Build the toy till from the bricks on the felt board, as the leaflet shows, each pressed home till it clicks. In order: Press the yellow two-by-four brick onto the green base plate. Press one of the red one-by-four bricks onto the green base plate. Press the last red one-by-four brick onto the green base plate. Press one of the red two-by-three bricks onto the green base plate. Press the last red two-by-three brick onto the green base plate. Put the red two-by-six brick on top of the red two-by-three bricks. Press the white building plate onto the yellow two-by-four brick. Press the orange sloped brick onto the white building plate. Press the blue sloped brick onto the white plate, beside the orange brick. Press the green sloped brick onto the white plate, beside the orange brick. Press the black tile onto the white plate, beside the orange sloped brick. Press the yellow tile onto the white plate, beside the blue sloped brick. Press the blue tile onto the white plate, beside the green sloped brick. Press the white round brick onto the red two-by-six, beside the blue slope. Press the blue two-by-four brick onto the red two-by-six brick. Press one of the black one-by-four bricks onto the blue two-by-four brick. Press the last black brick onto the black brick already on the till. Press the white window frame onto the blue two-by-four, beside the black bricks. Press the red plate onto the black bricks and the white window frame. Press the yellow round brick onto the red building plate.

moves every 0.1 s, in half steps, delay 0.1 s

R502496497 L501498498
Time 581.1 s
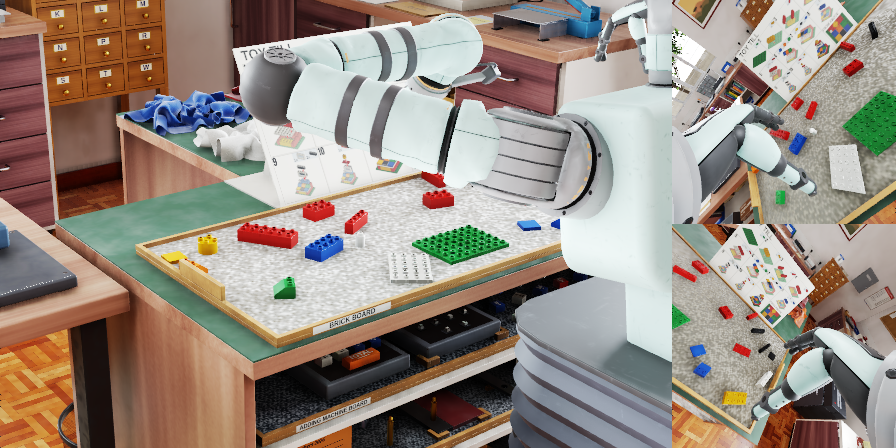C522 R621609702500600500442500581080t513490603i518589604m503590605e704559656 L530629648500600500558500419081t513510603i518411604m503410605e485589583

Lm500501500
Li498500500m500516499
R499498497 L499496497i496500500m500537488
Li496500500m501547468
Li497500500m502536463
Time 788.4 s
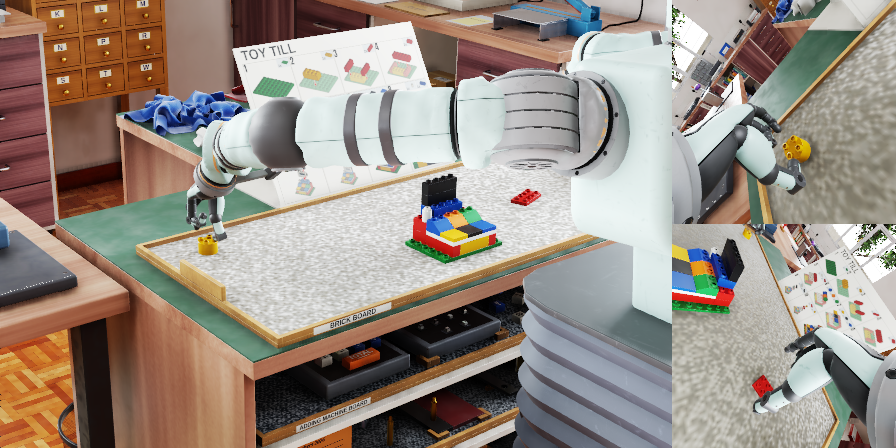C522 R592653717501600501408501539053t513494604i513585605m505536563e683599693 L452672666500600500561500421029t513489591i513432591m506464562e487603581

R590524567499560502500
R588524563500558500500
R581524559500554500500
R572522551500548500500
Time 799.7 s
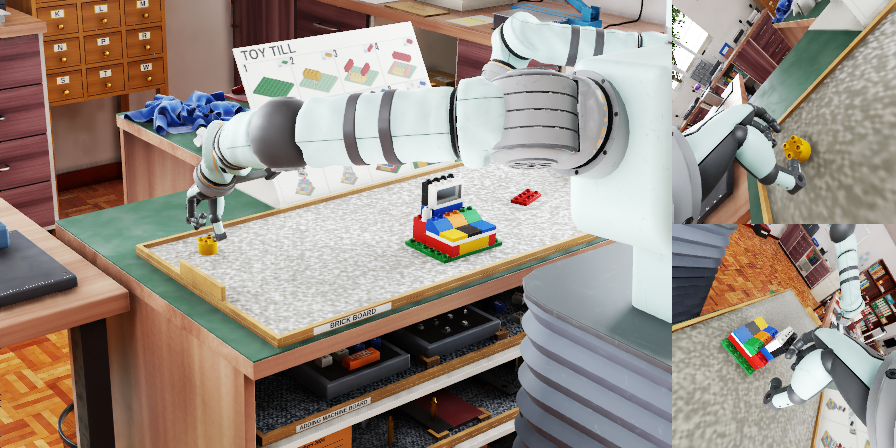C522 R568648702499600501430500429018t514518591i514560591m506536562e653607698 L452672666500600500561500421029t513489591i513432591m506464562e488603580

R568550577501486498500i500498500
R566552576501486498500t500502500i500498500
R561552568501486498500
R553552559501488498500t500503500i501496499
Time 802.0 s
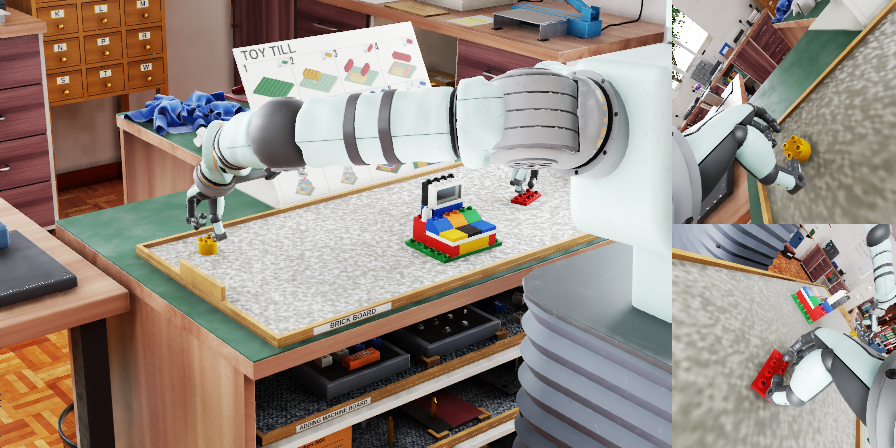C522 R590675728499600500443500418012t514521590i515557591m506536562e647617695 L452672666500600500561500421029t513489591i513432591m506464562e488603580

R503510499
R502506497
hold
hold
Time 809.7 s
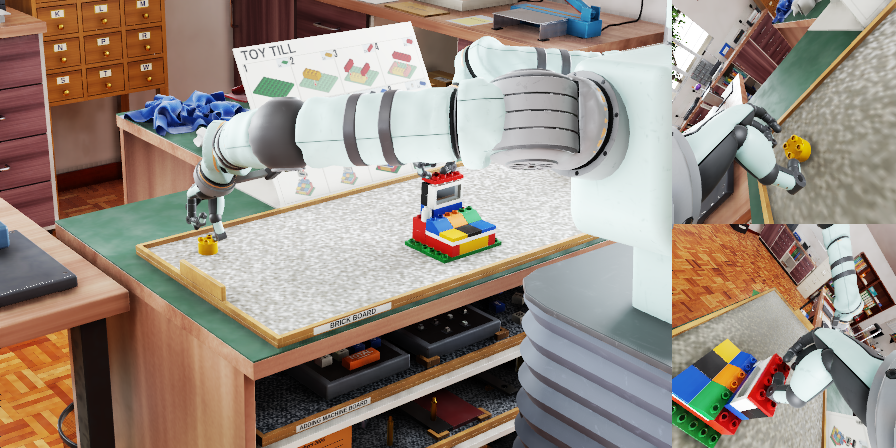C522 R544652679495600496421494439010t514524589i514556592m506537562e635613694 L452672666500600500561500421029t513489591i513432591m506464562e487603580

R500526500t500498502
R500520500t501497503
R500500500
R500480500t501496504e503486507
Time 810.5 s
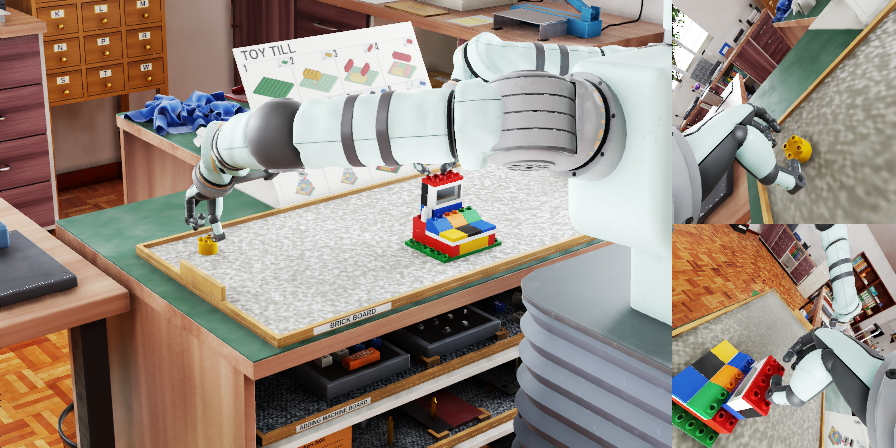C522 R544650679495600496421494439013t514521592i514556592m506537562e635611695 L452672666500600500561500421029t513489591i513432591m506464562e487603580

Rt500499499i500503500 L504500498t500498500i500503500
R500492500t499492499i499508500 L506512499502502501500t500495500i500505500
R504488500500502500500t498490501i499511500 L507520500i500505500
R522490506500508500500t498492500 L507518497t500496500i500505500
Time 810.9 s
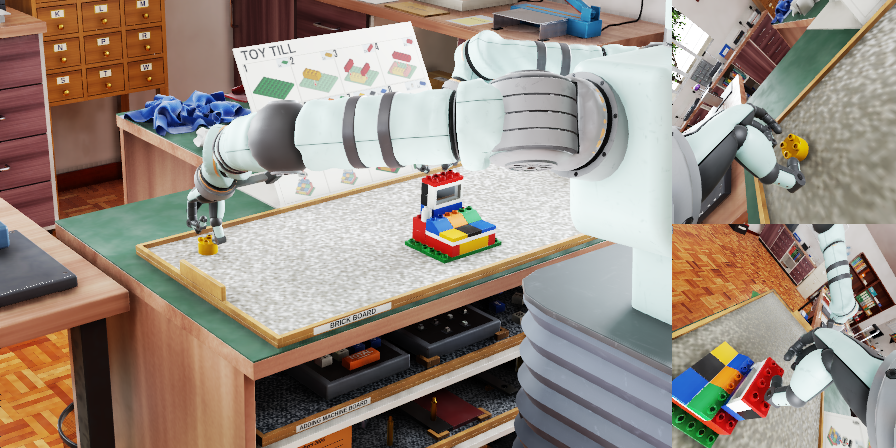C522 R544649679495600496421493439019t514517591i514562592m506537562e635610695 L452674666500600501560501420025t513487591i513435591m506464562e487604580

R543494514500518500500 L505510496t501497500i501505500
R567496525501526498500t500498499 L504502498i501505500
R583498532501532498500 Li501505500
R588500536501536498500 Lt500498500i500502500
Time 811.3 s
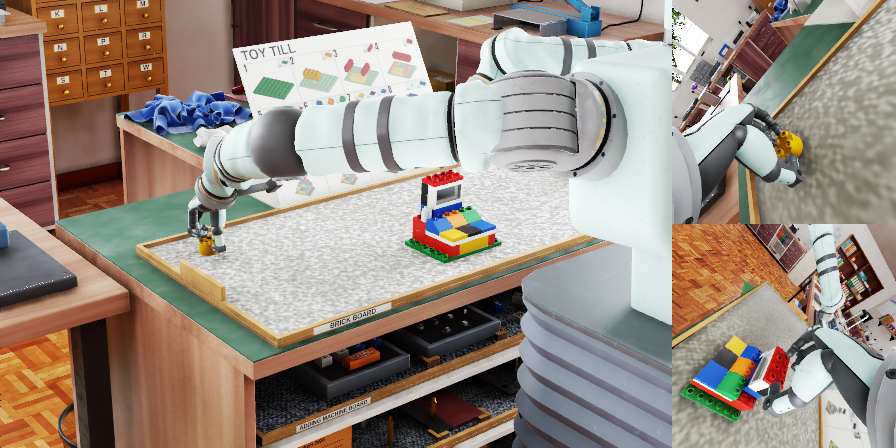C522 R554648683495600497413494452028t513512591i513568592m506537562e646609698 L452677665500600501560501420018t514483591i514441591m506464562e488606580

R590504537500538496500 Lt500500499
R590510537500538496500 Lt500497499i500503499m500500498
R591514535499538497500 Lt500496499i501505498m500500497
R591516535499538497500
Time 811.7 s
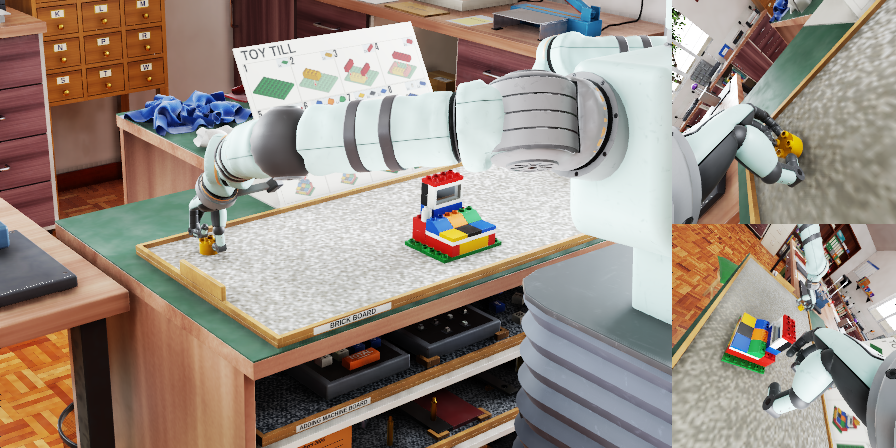C522 R574650691496600499402496479028t513511590i513568592m506537562e669605697 L452677665500600501560501420017t514483590i514442591m506464561e488606581

R590518537500536496500 Lt500494499i501507498m500500497
R581518533500534496500 L503490499m500500497
R570516527499530497500 L503484499i501507498
R556516520499522497500 L501474498m500500497
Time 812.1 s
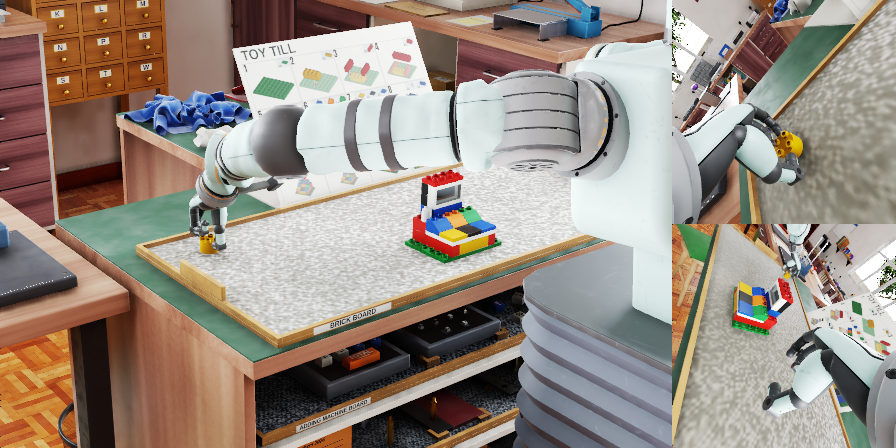C522 R593655699498600500400498507028t513511590i513568592m506537562e687600692 L453676666500600501560501420016t514482591i514442591m506464557e488605581

R538514514499516497500 L504464498
R517508506 L525462501
L551460505m500499498
L576458509
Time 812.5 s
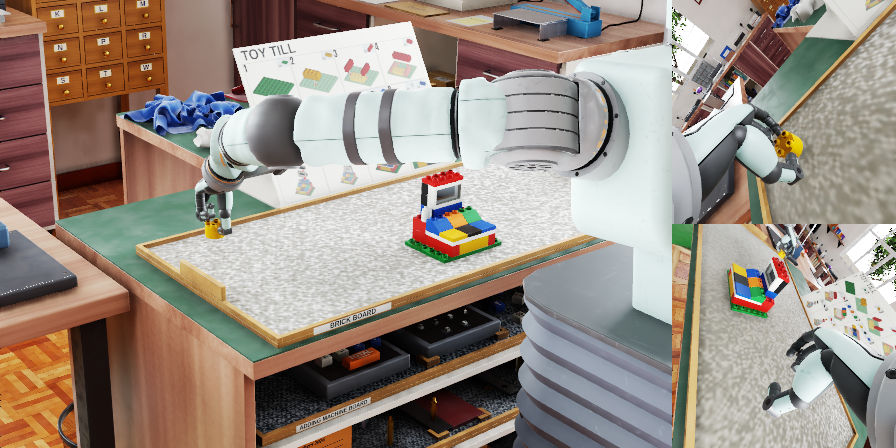C522 R600657702499600499401499516028t513511590i513568592m506537562e694597688 L456669666500600501560501420016t514481591i514442592m506464555e487602579

L599460511
L609460513e502474513
L614460516
L613460518
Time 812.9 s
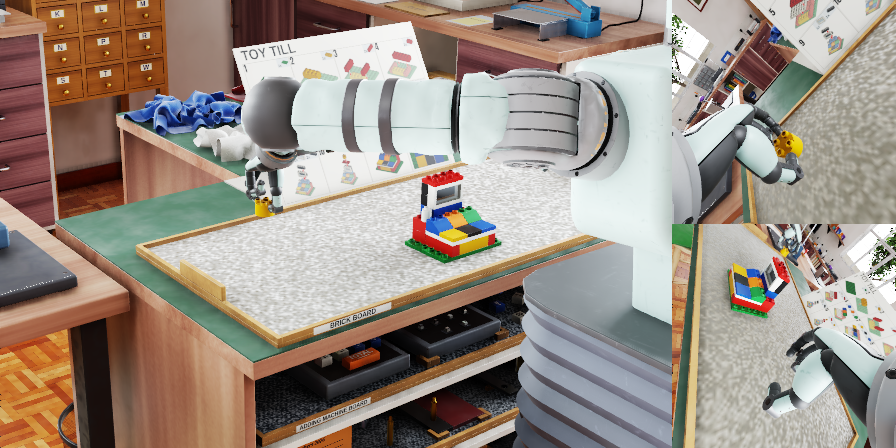C522 R600657702499600499401500516028t513511590i513568592m506537562e694597688 L478660669499600501561501420016t514481591i514442592m506463553e486596578

R501498498 L614460516
L613460515
L613460515
L613460515e527476556
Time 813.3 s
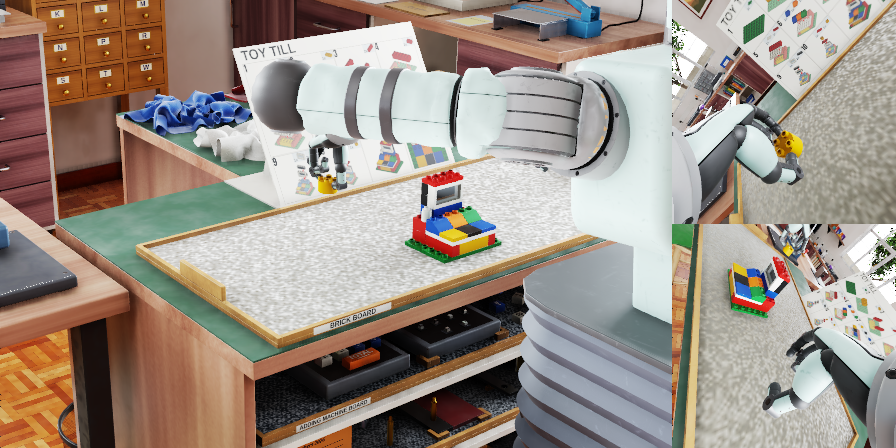C522 R600658702499600499401500516028t513511590i513568592m506537562e694597688 L503652673499600501561501420016t514481591i514442592m506463553e488592585

L612462517e534474563
L612476517e541484567
L610490516
L602496513
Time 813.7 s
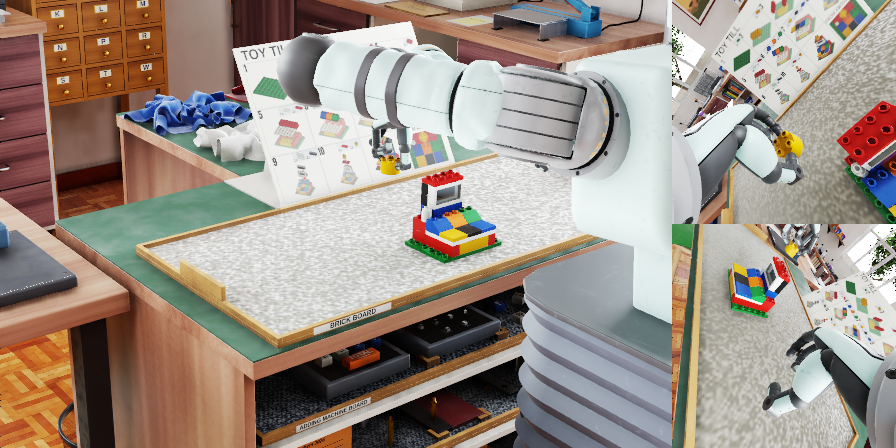C522 R600658702499600499401500516028t513511590i513568592m506537562e694597688 L528646677499600501561501420016t514481591i514442592m506463553e495587598

L588498509
L566498508
L545498504
L522502499
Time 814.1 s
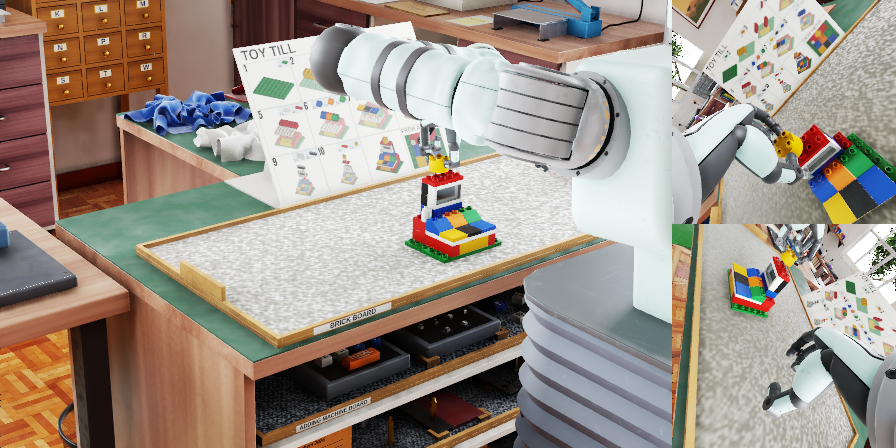C522 R600658702499600499401500516028t513511590i513568592m506537562e694597688 L547647680499600501561501420016t514481591i514442592m506463553e506587612

L507506497
hold
hold
hold
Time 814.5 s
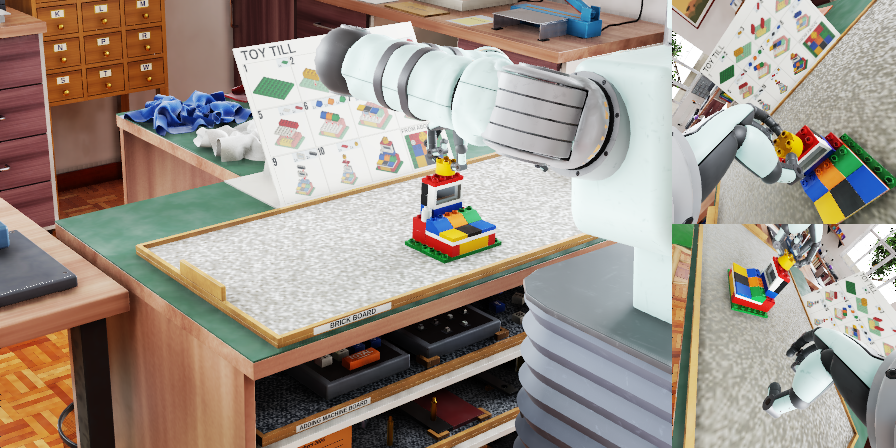C522 R600658702499600499401499516028t513511590i513568592m506537562e694597688 L548648680500600501560501420016t514481591i514442592m506463553e507587612

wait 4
R498496496 L496498495
R496496495
L498498496
hold
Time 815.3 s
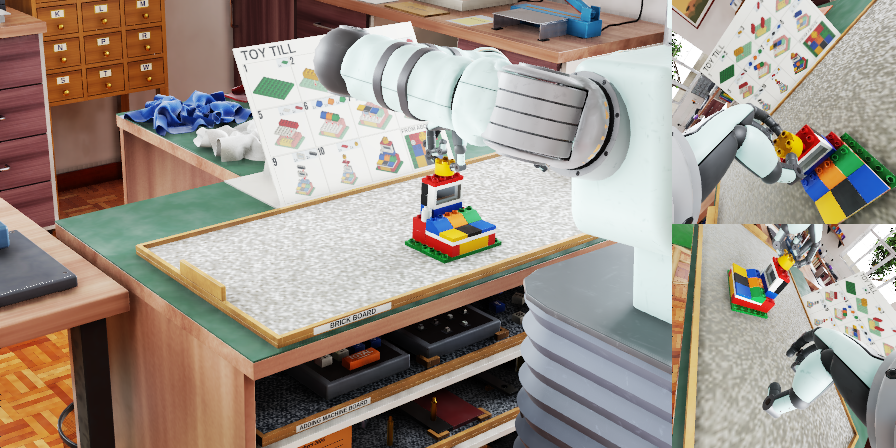C522 R600657702499600499401500516028t513511590i513568592m506537562e694597689 L547648680500600501560501420016t514481591i514442592m506463553e507588612

hold
L497498501501500498500
L495500504502502497500
L496500502502502497500
L498500499
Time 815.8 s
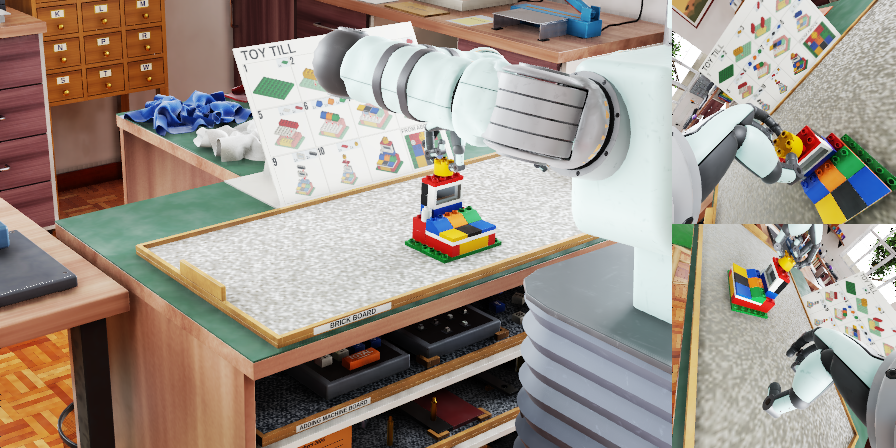C522 R600657702499600499401499516028t513511590i513568592m506537562e694597689 L547648681501600501560500420016t514481591i514442592m506463553e506588611

L499502497
L500504496
L500502496
hold
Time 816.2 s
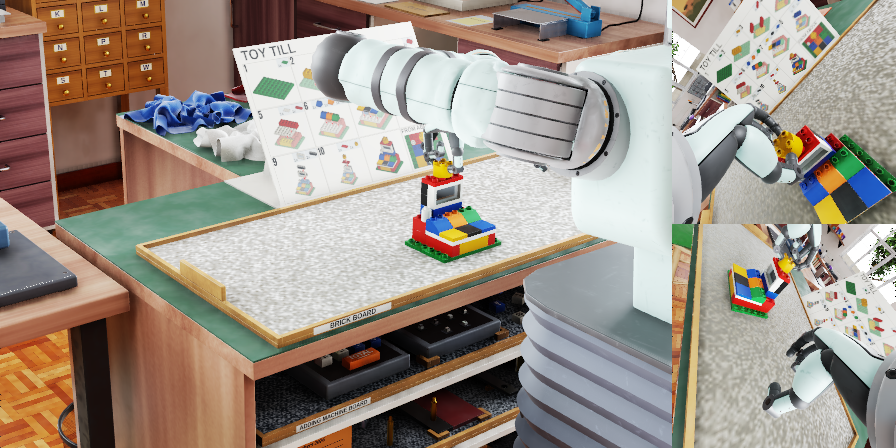C522 R600657702499600499401499516028t513511590i513568592m506537562e694597689 L546649681502600502560500420016t514481591i514442592m506463553e506589611

L499500497
hold
Lt500493498i501509497
L499502497t501487495i502514494
Lt501484494i503517492
L499506497497500501500
L499512497t502483493i504518491
L499516497500500500500
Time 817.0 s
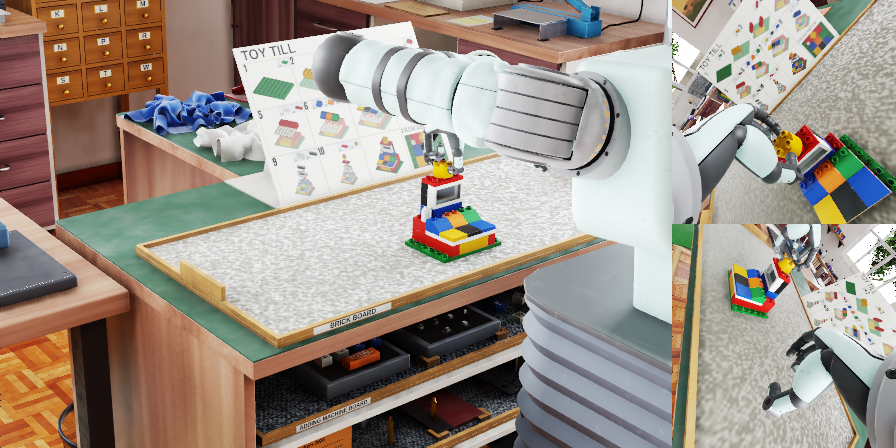C522 R600657702499600499401499516028t513511590i513568592m506537562e693598689 L546650681501600501560500420016t514481591i514442591m506463553e506590611

L501518498
hold
Lt502484495i493515493
L499504497
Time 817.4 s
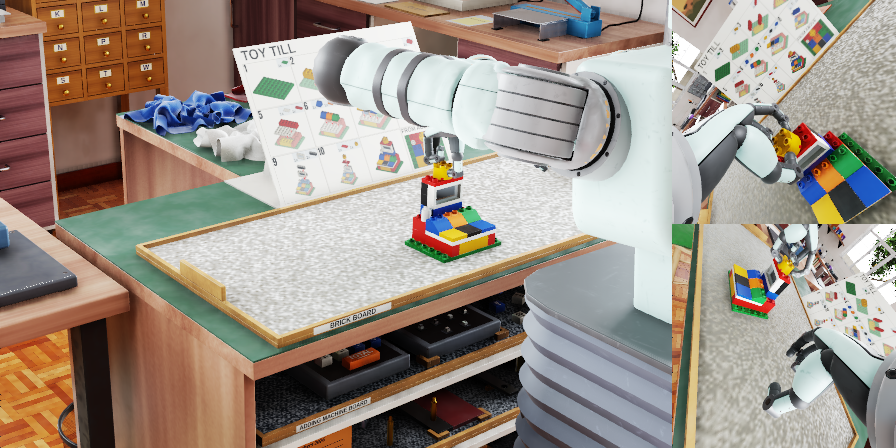C522 R600657702499600499401499516028t513511590i513568592m506537562e693598689 L547651681502600501560500420015t514480590i525444591m506462553e506591611

L498498499
Li495517491m500500499
L496500495
hold
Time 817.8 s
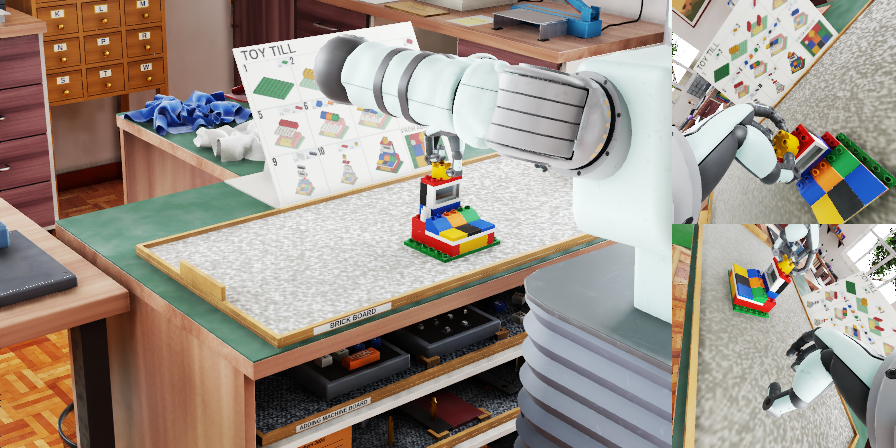C522 R600658702499600499401500516028t513511590i513568592m506537562e693598689 L547651681502600501560500420015t511479591i518441593m506462553e506590611

Lt504485493i501520489
hold
R501498498
Lt503484494i493513493
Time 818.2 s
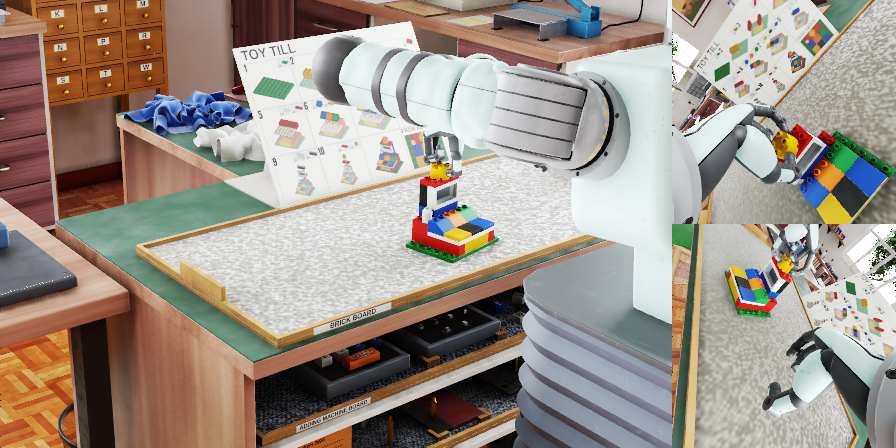C522 R600657702499600499401499516028t513511590i513568592m506537562e694597689 L546651681502600501560500420006t513476589i523452589m506462553e506590611

Lt501489496i495505498
Li497503500
Lt500493498i500507498
Lt501491496i501509496
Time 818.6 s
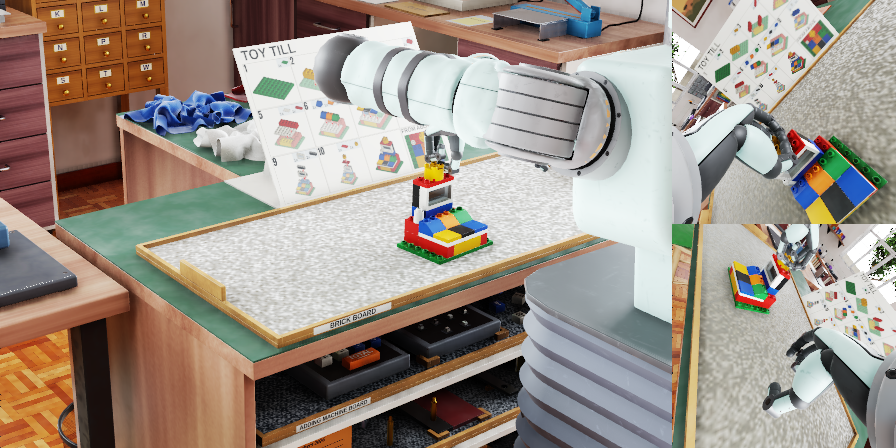C522 R600658702499600499401499516028t513511590i513568592m506537562e694598689 L547651681501600501560500420000t515467587i517457587m506462552e506590611

Lt501490496i502509496
L501496498t500497500i500502500m500500502
L503492499t498513507i497485506m500501503
L504482500t498526508i497473507m500500506
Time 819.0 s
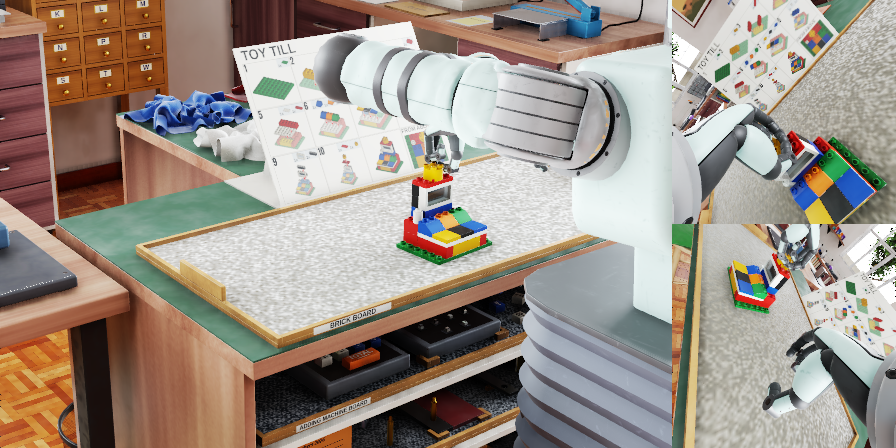C522 R600658702499600499401499516028t513511590i513568592m506537562e694598689 L547650681501600501560500420000t515467589i516457589m506462553e506590612

L504472500t498527506m500501505
L504464500t499516502i498481502m500500505
L503456499t499508499m500500505
L498452496
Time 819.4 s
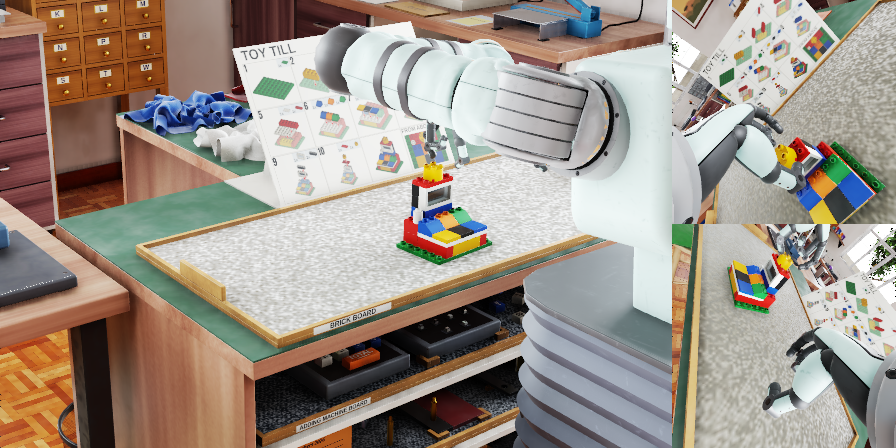C522 R600657702499600499401499516028t513511590i513568592m506537562e694597689 L548644682502600501560500420034t513492596i513429596m506463560e507587612

L490454489
L480466476500508500500
L467478459500520500500
L449484438500530500500
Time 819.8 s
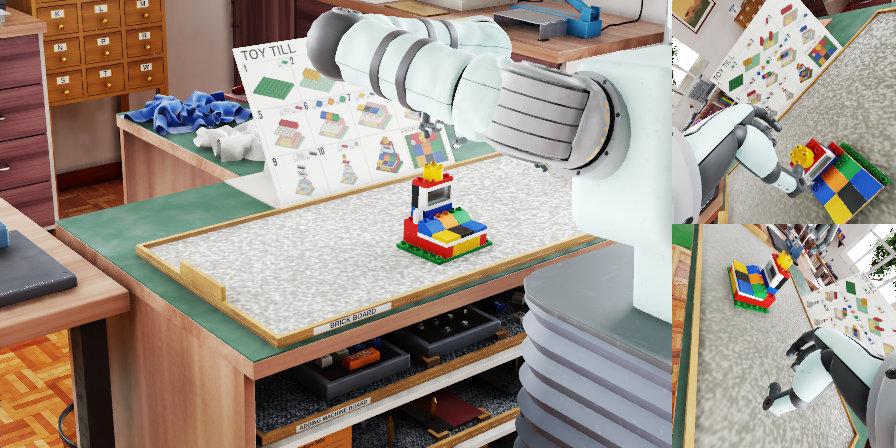C522 R600658702499600499401499516028t513511590i513568592m506537562e694597689 L544636677501600501554500416038t512495595i512426596m506463562e501581605

L433488421500538500500
L427492413499544502500
L424494409497546501500
L424498409498544499500
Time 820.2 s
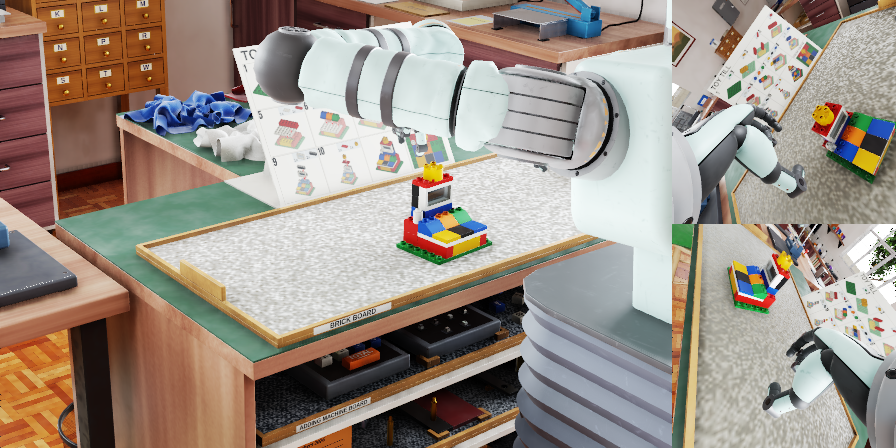C522 R600657702499600499401499516028t513511590i513568592m506537562e694597688 L528634659501600500524500403038t512495595i512426596m506463562e486583579

L425502412500544500500
L431506418499542502500
L439508427499538502500
L452508445500528500500
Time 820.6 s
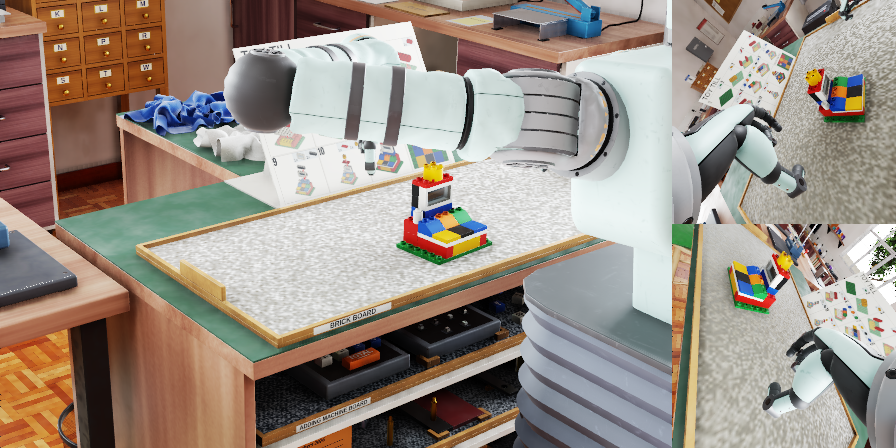C522 R600657702499600499401499516028t513511590i513568592m506537562e694597688 L514635643500600500496500400038t512495595i512426596m506463562e482583556

L467508461500518500500
L485506479500510500500
L495500492
hold
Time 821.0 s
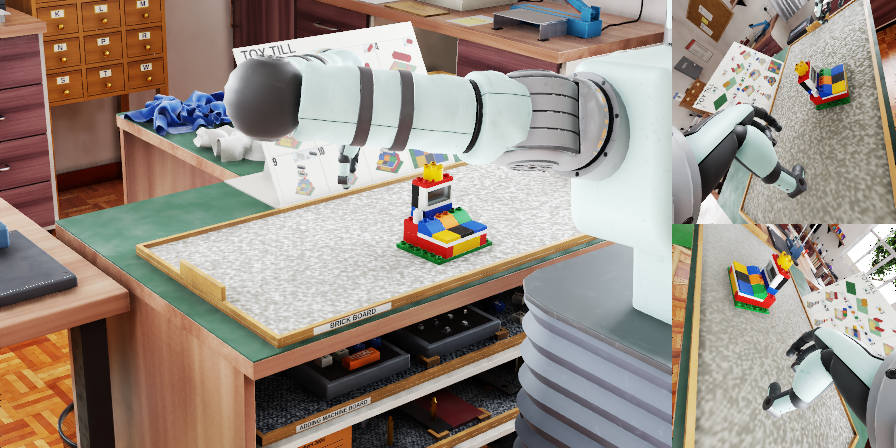C522 R600657702499600499401500516028t513511590i513568592m506537562e694598689 L508637636500600501484501401038t512495595i512426596m506463562e484581544

hold
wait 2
L503498499
hold
hold
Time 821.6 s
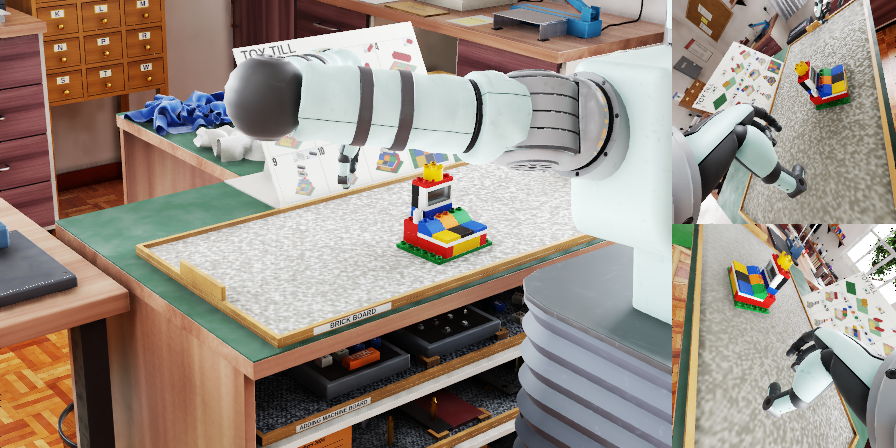C522 R600657702499600499401500516028t513511590i513568592m506537562e694598689 L508637636500600501484501401038t512495595i512426596m506463562e484581544

L501498498
hold
hold
hold
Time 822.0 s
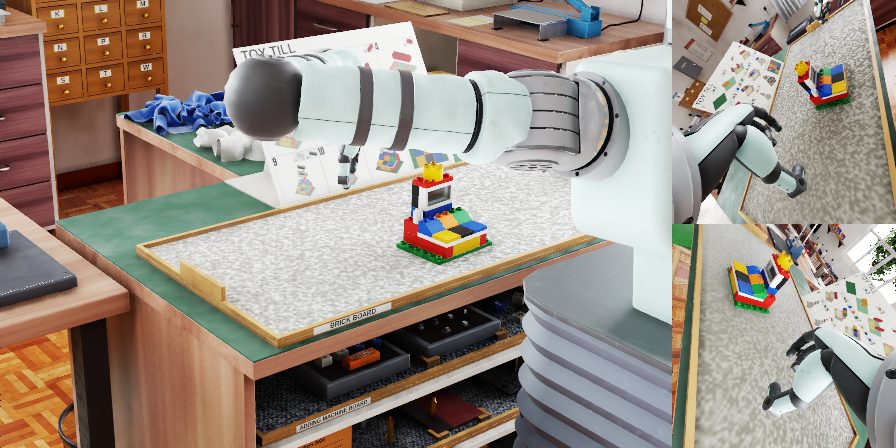C522 R600657702499600499401500516028t513511590i513568592m506537562e694598689 L508637637500600501484501401038t512495595i512426596m506463562e484581544

hold
hold
hold
hold
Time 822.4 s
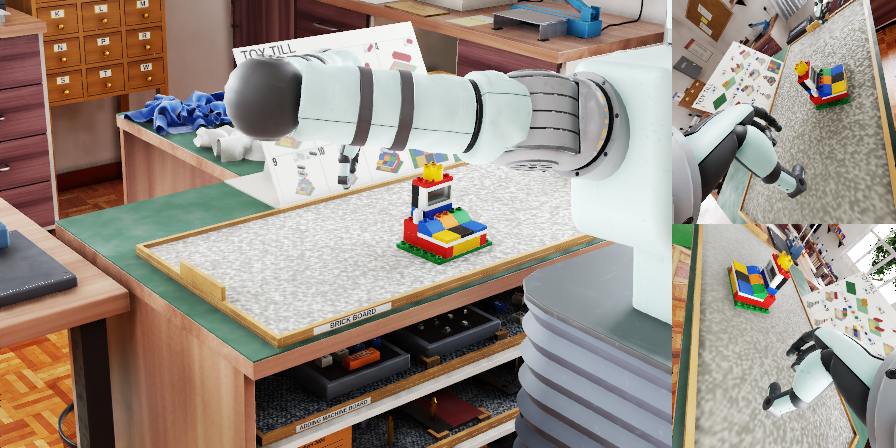C522 R600657702499600499401500516028t513511590i513568592m506537562e694598689 L508637637500600501484501401038t512495595i512426596m506463562e484581544

done
